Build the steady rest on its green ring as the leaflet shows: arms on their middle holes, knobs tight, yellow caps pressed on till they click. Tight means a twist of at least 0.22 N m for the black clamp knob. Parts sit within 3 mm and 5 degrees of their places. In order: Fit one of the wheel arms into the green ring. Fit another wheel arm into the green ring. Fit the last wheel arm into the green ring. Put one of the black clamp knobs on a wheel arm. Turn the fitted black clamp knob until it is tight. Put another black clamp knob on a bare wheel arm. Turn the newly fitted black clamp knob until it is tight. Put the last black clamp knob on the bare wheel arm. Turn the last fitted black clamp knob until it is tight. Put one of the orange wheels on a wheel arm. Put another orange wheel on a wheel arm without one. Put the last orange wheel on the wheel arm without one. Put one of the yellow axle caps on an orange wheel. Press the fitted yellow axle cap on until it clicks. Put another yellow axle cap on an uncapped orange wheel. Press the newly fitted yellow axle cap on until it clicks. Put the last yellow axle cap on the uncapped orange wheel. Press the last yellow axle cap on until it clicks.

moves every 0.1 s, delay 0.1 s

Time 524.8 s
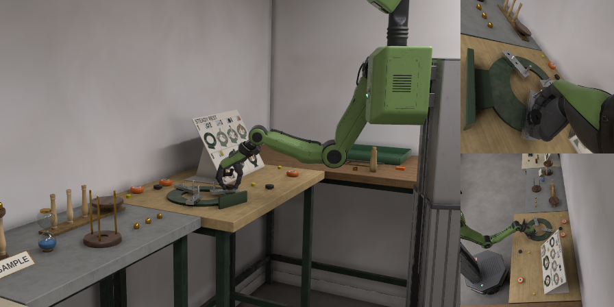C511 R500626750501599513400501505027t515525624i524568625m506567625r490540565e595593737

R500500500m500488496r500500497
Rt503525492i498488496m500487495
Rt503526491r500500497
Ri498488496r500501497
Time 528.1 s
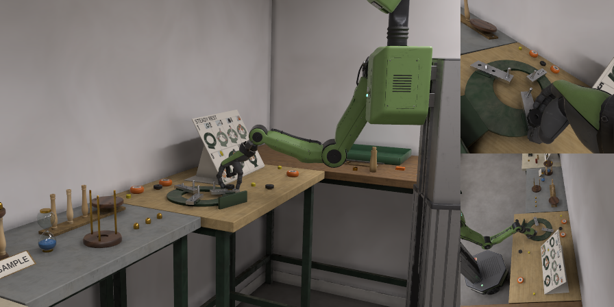C511 R501626750498599488409504542045t513516624i524576625m506577625r490542560e596593740

Rt501501500r500499504
Rr500499503
hold
Rr500500501
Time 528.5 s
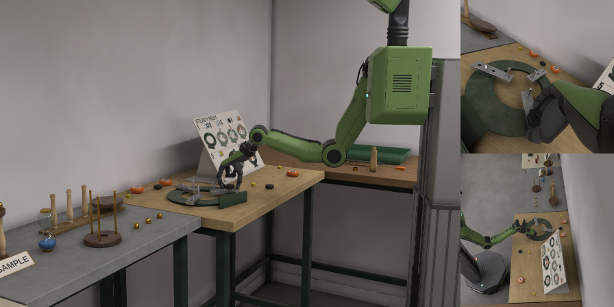C511 R501626750498599488409504542044t515517624i524576625m506577625r490540566e596593740

hold
R500500500501499500500
R500500499503495499500
R500500498506491499500
R500500498508487499500
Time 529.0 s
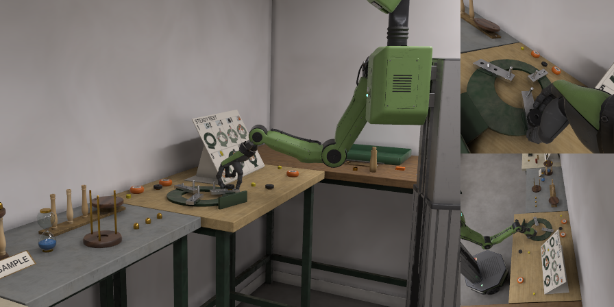C511 R501626750500600491407503537044t515517624i524576625m506577625r490540566e596593740

R500500498509485499500
R500500497510485499500
R499499498509486499500
R499500499508488500500
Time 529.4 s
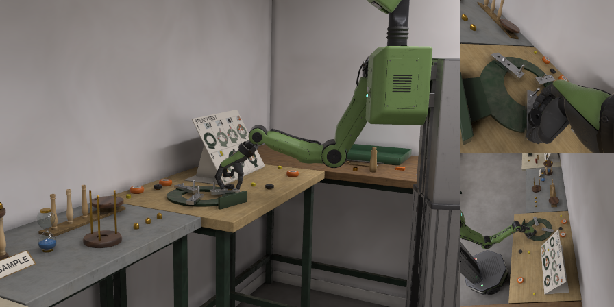C511 R501627749502600505401501517044t515517624i524576625m506577625r490540566e595593738

R499500499505492500500
hold
hold
R500500500500500500500t500502500i500497500m500498500
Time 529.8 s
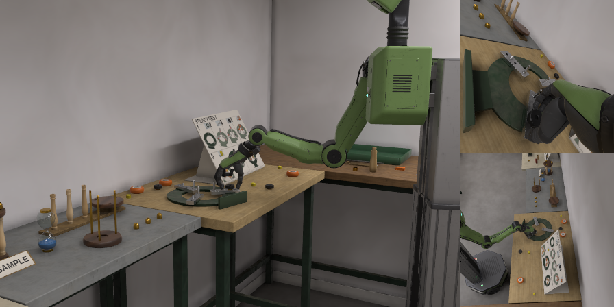C511 R500626750501599511400500507044t515517624i524576625m506577625r490540566e595593738

Rt500505500i500495500m500495500
Ri500495500
Rt500504500i500495500m500495500
Rt500504500i500495500m500495500
Ri500495500m500495500
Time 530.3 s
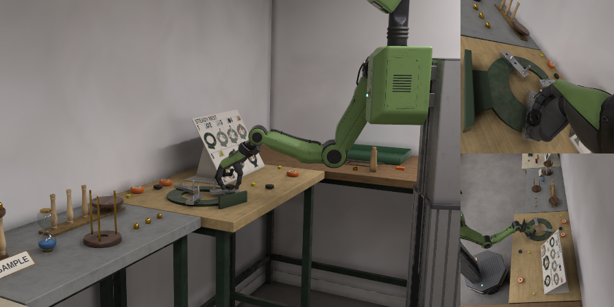C511 R500626750501599511400500507034t515522624i524571625m506572625r490540566e595593738

Rt500504500i500495500m500495500
Rt501500500i500499500m500499500
Rt501511497i499494498m500495498r500500499
Rt502524492i498488496m500490495r500500497
Rt503535487i497483494m499484493
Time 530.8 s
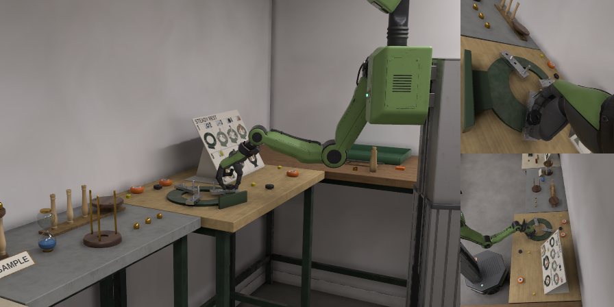C511 R500626750501599511400500507028t515524624i524567625m506567625r490540566e595593738

Rr500500497
Ri498482494r500500497
R500499500
Rt505533487r500500497
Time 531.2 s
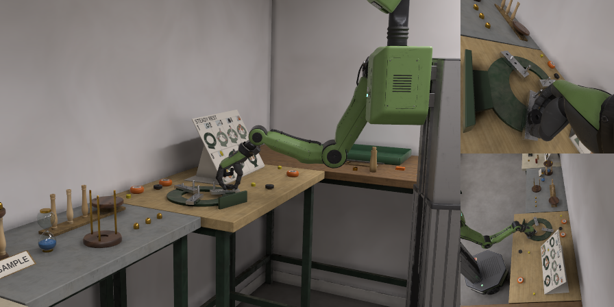C511 R500627749501599511400500507026t514526624i524566625m505566625r490540562e595593738

hold
Rr500501497
hold
R500499499
Rr500501498
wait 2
R500498500498503501500
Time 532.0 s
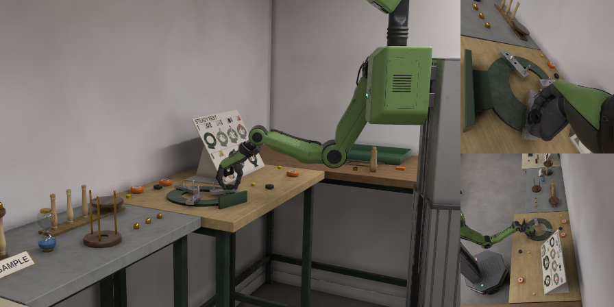C511 R501626750501599511400500507025t515526624i525566625m506567625r490542557e595593738

R500498500495507501500
R500498501494510501500
R500499501493511501500
R501499502493511501500
